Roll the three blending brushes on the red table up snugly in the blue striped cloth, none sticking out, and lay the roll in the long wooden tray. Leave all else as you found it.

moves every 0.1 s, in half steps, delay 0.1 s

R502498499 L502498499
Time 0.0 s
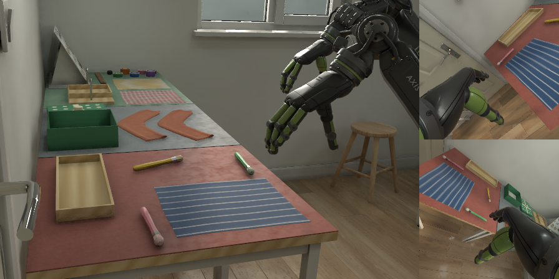C518 R571562563499600500401499487096t515488623i521606624m504606625r487607622l472604602e646508623 L544565445500600500599500513096t515512623i521394624m504394625r487393622l472396602e611566409

R501498502
R498496513501502502500
R493494529500504504500
R488494548499506507500
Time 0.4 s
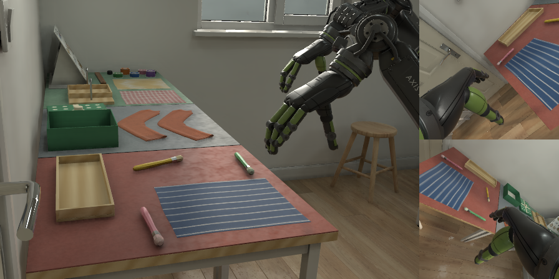C518 R570562565499600500401499488096t515488623i521606624m504606625r487607622l472604602e647509624 L544565445500600500599500513096t515512623i521394624m504394625r487393622l472396602e611566409

R483496564499508507500
R481502577499510507500
R480514582498510505500e514584538
R480526582499508503500e506600536
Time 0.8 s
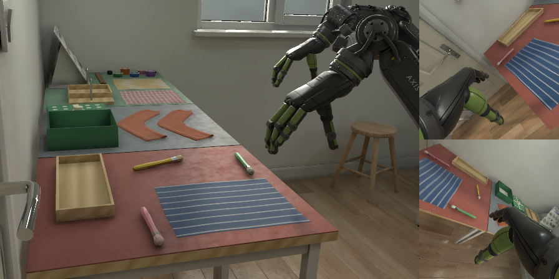C518 R566563579493600499400493494096t515488623i521606624m504606625r487607622l472604602e651519631 L544565445500600500599500513096t515512623i521394624m504394625r487393622l472396602e611566409

R480540575500506500500
R481550561
R481558543501500497500e479604507
R479562523502496495500e475592500
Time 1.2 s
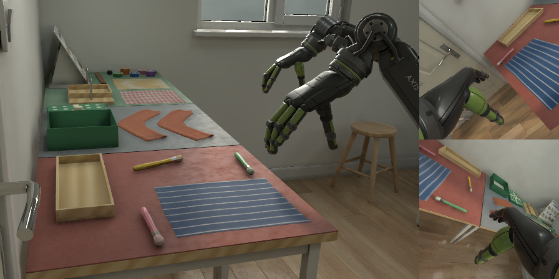C518 R561572595493600498400493498096t515488623i521606624m504606625r487607622l472604602e651542637 L544565445500600499599500513096t515512623i521394624m504394625r487393622l472396602e611566409

R477564508503492494500e470586492
R477554492503490494500e464578486
R480548484503490494500e461568480
R483536482503492496500e470548483
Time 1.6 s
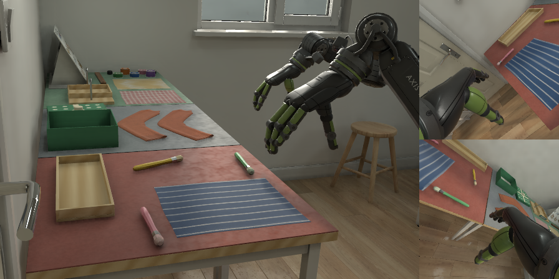C518 R555585596498600498400498492096t515488623i521606624m504606625r487607622l472604602e644561635 L544565445500600499599500513096t515512623i521394624m504394625r487393622l472396602e611566409

R488524484503494496500e476534486 L503498498
R496510489502496499500e485520490
R499502494e493508495
hold
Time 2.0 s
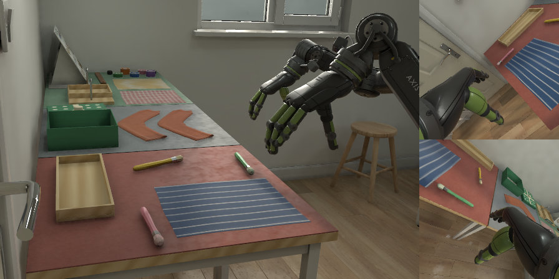C518 R553590593500600500401500488096t515488623i521606624m504606625r487607622l472604602e639569632 L544565445500600499599500513096t515512623i521394624m504394625r487393622l472396602e611566409

hold
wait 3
R505496497
R505494497
hold
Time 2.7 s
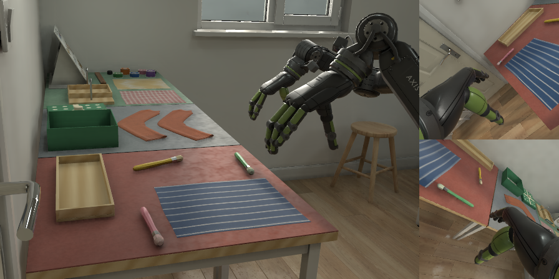C518 R553590593500600500401500488096t515488623i521606624m504606625r487607622l472604602e639569632 L544565445500600499599500513096t515512623i521394624m504394625r487393622l472396602e611566409

hold
hold
B501498501
B505492503
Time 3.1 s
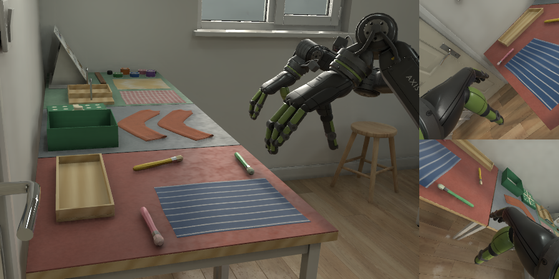C518 R553590593500600500401500488096t515488623i521606624m504606625r487607622l472604602e639569632 L544565445500600499599500513096t515512623i521394624m504394625r487393622l472396602e611566409

B511482507
B518472511
R497504506 B523463515
B528455518
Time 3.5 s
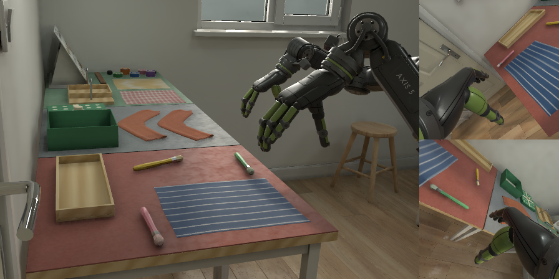C518 R545589597500600500401500485096t515488623i521606624m504606625r487607622l472604602e631569637 L540565449500600500599500515096t515512623i521394624m504394625r487393622l472396602e608566414

B531449520
B534446521
B535445522
B535445523
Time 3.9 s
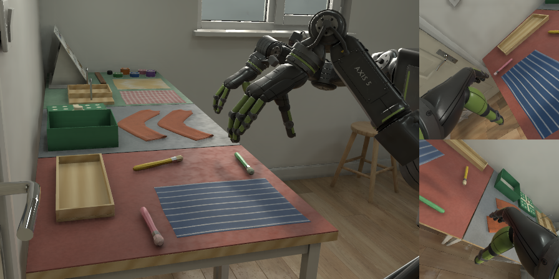C518 R522590610500600500402500479096t515488623i521606624m504606625r487607622l472604602e608569653 L526565461500600499598500521096t515512623i521394624m504394625r487393622l472396602e597566429

B533448522
B531451520
B527457517
B522464514
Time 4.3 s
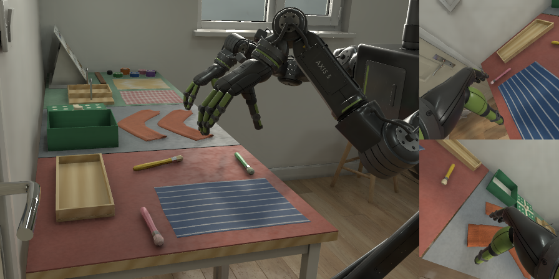C518 R499590620500600500404500473096t515488623i521606624m504606625r487607622l472604602e581569669 L512565472500600499596500527096t515512623i521394624m504394625r487393622l472396602e585566445

B517473511
B511482507
B505492503
hold
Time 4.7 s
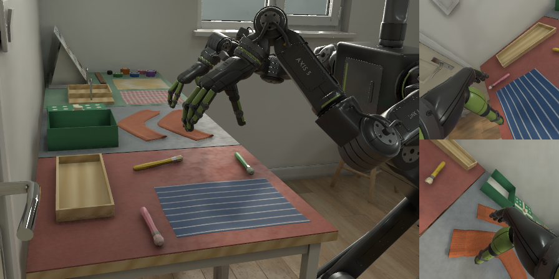C518 R487590624500600500405500470096t515488623i521606624m504606625r487607622l472604602e566569677 L505565476500600499595500530096t515512623i521394624m504394625r487393622l472396602e578566452

hold
hold
hold
hold
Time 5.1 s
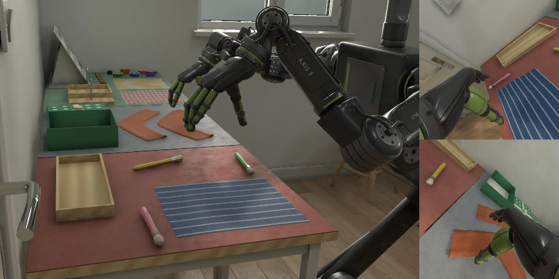C518 R488590623500600500405500470096t515488623i521606624m504606625r487607622l472604602e565569677 L506565476500600500595500530096t515512623i521394624m504394625r487393622l472396602e578566453

hold
hold
hold
hold
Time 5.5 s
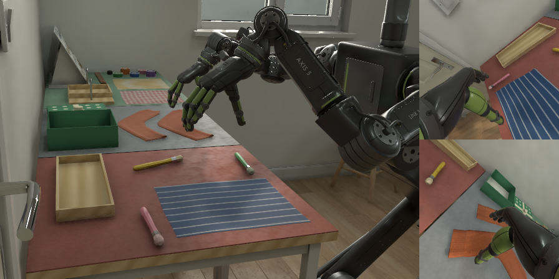C518 R488590624500600500405500470096t515488623i521606624m504606625r487607622l472604602e565569677 L505565476500600499595500530096t515512623i521394624m504394625r487393622l472396602e578566453

R498504471501476502500t500504501i500496501m500495500r500495500l500497502 L477534488t500496501i500504501m500505500r500505500l500503502
R493510442500454504500t500511501i500488501m500488500r500488500l500491505 L451572477t500489501i500512501m500512500r500512500l500509505
R488512429501444506500t500512501i500486501m500488500r500488500 L440590471500498500500t500488501i500514501m500512500r500512500
R489510431501444506500t500513500i500489500m500488500r500488500l501491504 L440588471t500487500i500511500m500512500r500512500l501509504
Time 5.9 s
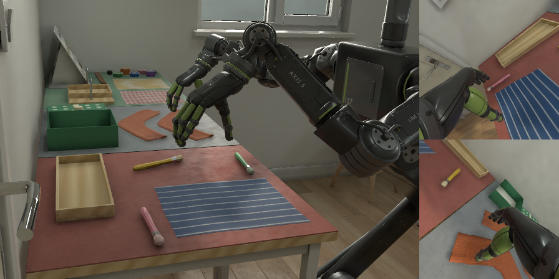C518 R486592616498600500413498450086t515496624i521596626m504598625r488598622l472598605e562573674 L498575473501600500595500530086t515504624i521404626m504402625r487402622l472402605e578569454

R491510431501444506500t500512500i500489500m500488500r500488500l501490503 L441586473501498502500t500488500i500511500m500512500r500512500l501510503
R492510433501446506500t500512500i500489500m500488500r500488500l500490502 L444586474t500488500i500511500m500512500r500512500l500510502
R492510433501446506500t500513500i500489500m500488500r500488500l500487501 L444582474t500487500i500511500m500512500r500512500l500513501
R492510433501444506500t500511500i500488500m500488500r500488500l500488500 L444578474t500489500i500512500m500512500r500512500l500512500
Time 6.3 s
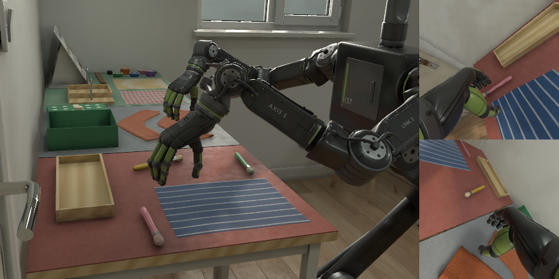C518 R484594601494600500441496419057t515511624i521582626m504583625r488583622l472585609e553579665 L486594467501600500595499532056t515489624i521418626m504417625r488417622l472415609e577575458

R490510432501444506500t500509500i500495500m500495500r500495500l500496500 L445562476t500491500i500505500m500505500r500505500l500504500
R491510434501446506500t500502500i500495500m500495500r500495500l500496500 L452544476t500498500i500505500m500505500r500505500l500504500
R492510433501446506500t500502500 L472522486t500498500
R492510433501444506500t500504499i500495499r500498500 Lt500496499i500505499
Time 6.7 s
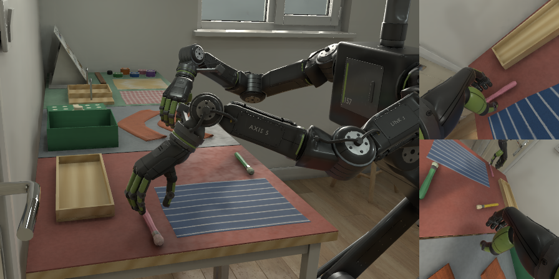C518 R481597587490599498480496402039t515520625i521573626m504574625r488574622l472576609e544582653 L474606462501600500595499532038t515480625i521427626m504426625r488426622l472424609e572575465

R491510434501444506500t500502500i500499500 Lt500498500i500501500
R491510434501444506500
R491510434501444506500
R491510434501446506500i500501500 L502498499
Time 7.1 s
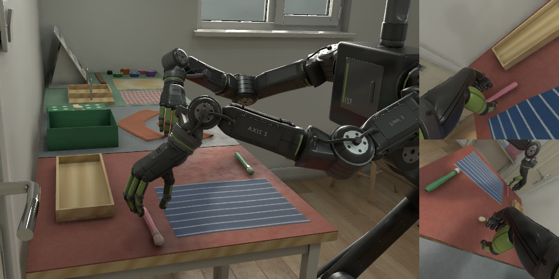C518 R478600572487599494522497402035t515522624i521571626m504572625r488573622l472575609e535581637 L474607462500600500595500532035t515478624i521429626m504428625r488428622l472425609e571575465

R491512434502446508500
R490514437502448508500
R491520439502468503500
R492524445501488502500
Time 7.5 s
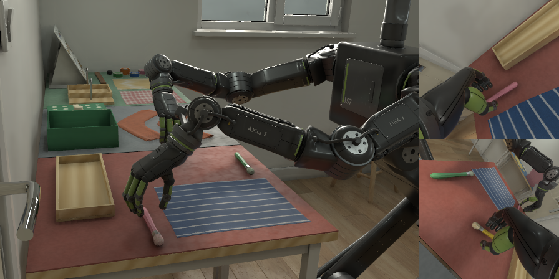C518 R476603558486599490557500418036t515522625i521572626m504572625r488573622l472575609e528575619 L474607462500600500595500532035t515478624i521428626m504428625r488428622l472425609e571575465

R496516468
hold
hold
hold
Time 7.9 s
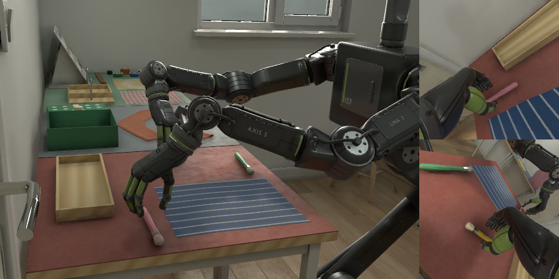C518 R474607552486599490559500419036t515522625i521572626m504572625r488573622l472575609e527573610 L474607462500600500595500532035t515478624i521428626m504428625r488428622l472425609e571575465

hold
hold
L503496501
hold
hold
L503496501
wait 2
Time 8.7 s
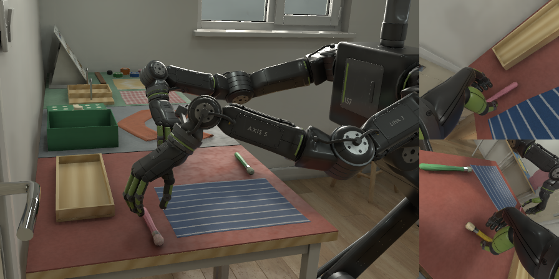C518 R474607552486598490559500419036t515522625i521572626m504572625r488573622l472575609e527574610 L474606462500600500595500532035t515478624i521428626m504428625r488428622l472425609e571575465

R503506498 L502506499500498500500
R502522495 L501522497500496500500
R501532493 L502534499
R502534495 L502536499
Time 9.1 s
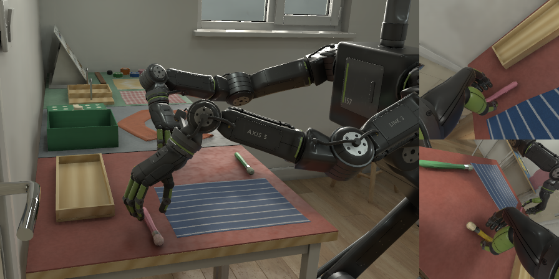C518 R474610551486599490559500419036t515522625i521572626m504572625r488573622l472575609e527574610 L474610461500600500594500533035t515478624i521428626m504428625r488428622l472425609e571575466

R503524498 L503526501
R503512501 L503512501
R502506503
R502504503 L502500499
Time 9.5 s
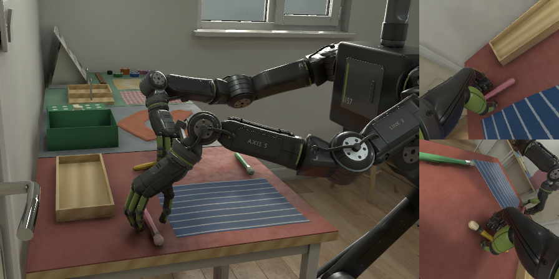C518 R474613551486598489559500419035t515522625i521571625m504572625r488573622l472575609e528576609 L474615461500600500594500533035t515478624i521428626m504428625r488428622l472425609e572578466

R502502503 L500502500
hold
R504500503
hold
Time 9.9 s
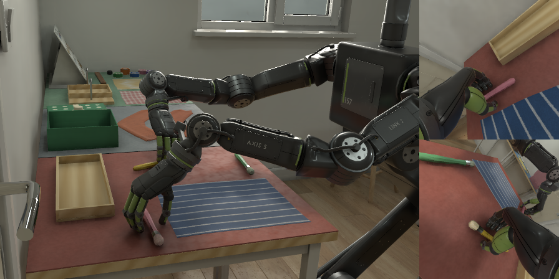C518 R474613551486598489559500419035t515522625i521572625m504572625r488573622l472575609e528576609 L474615461500600500594500533035t515478624i521428626m504428625r488428622l472425609e572578466

Ri501501500 L503498501
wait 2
L503500501
L503504501
Ri501501501
R501500502 Li500499500
hold
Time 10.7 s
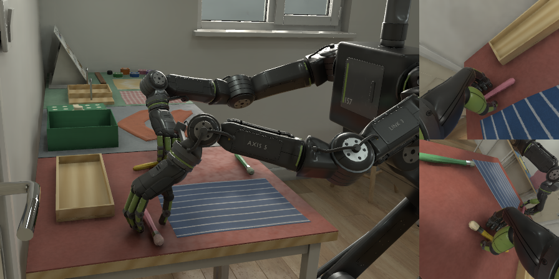C518 R475613551486598490559500419035t515522625i521572625m504572625r488573622l472575609e528576609 L474615461500600500594500533035t515478624i521429626m504428625r488428622l472425609e572579466

Ri500501500
Rt500505500i500494500m500495500r500495500l500496500 Lt500495500i500505500m500505500r500505500l500504500
hold
Rt500505500m500495500r500495500l500495500 L503502501t500495500i500506500m500505500r500505500l500505500
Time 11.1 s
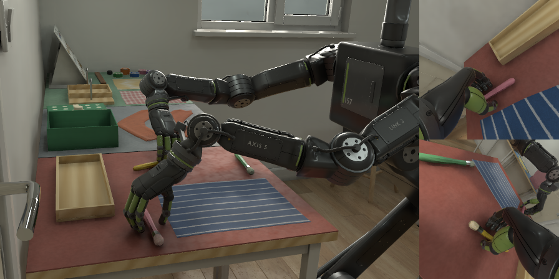C518 R474613551486598489559500419031t515524625i522571626m504570625r488570622l472573609e528576609 L474615461500600500594500533031t515476625i521430626m504430625r488430622l472427609e572579466

R501500502t500505500i499493500m500495500r500495500l500495500 Lt500495500i500506500m500505500r500505500l500505500
Rt500504500i499493500m500495500r500495500l500495500 Lt500495500i500506500m500505500r500505500l500505500
Rt500505500i500492499m500495500r500495500l500494500 Lt500495500i500506500m500505500r500505500l500506500
Rt500504500i500492499m500495500r500495500l500494500 Lt500495500i500507500m500505500r500505500l500506500
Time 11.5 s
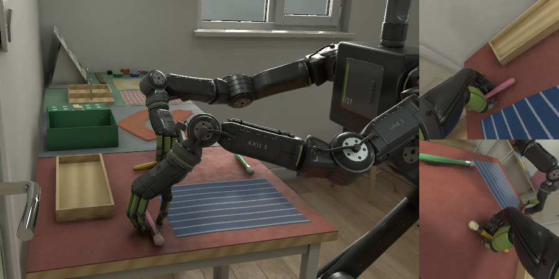C518 R474613551486598490559500419019t515530625i521564626m504563625r488564622l472567609e528576609 L474615461500600500594500533019t515471625i521437626m504437625r488437622l472433609e572578466

Rt500505500i500493500m500495500r500495500l500494500 Lt500495500i500507500m500505500r500505500l500506500
Rt500505500i500495500m500495500r500494500l500494500 Lt500494500i500507500m500505500r500505500l500506500
Rt500500499i500500499m500495500r500494500l500494500 Lt500499500i500503499m500506500r500505500l500506500
Rt500503499i500496499m500499500r500493500l500493500 Lt500494498i500505498m500501499r500507500l501506500
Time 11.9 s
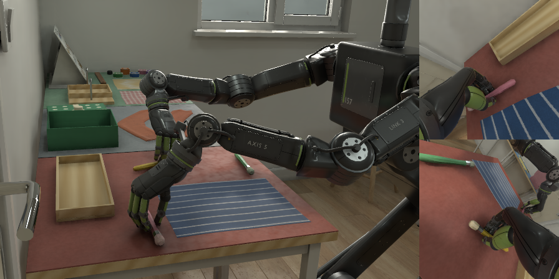C518 R474613551486598490559500419011t515533625i521558626m504558626r488557622l472559610e528576609 L474615461500600500594500533011t515468625i521442627m504442626r488442622l472441610e572578466

Rt500509497i500493498m500499498 Lt501488496i500507497m500501498r500502499
Rt501515496i500491498m500498498 Lt501482494i499509497m500502498r500502499
Rt501518495i499490497m500497499r500497499 Lr500502499
Lt501484495r500502499
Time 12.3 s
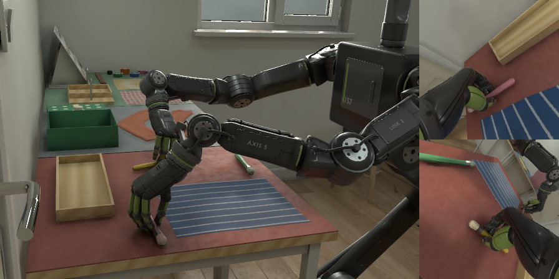C518 R474613551486598490559500419009t515533625i521557626m504557625r487553623l472553610e528576609 L474615461500600500594500533009t515467625i521443626m504443625r487444622l473446610e572578466

Rm500497499r501496498
R503494501 L502498499r501502499
R502464499i500490496 L503468498
R503432496500502500500 L503436498
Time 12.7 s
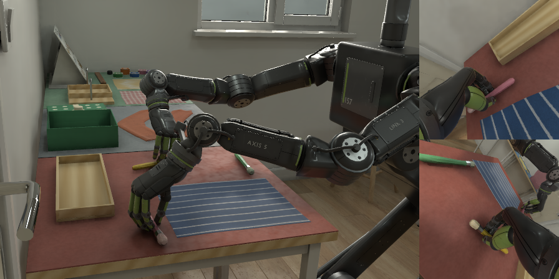C518 R475612551486599490559500419008t515534625i521558626m504557625r488551622l472553610e528576609 L474615461500600500594500533009t516467625i521442626m504443625r487445622l473446610e572578466

R513432481500516500500i500489496r500499500 L510422497
R524458466500532500500 L523430492
R533482449500544500500 L551456472500504500500
R536492438498554501500 L577480453500506500500
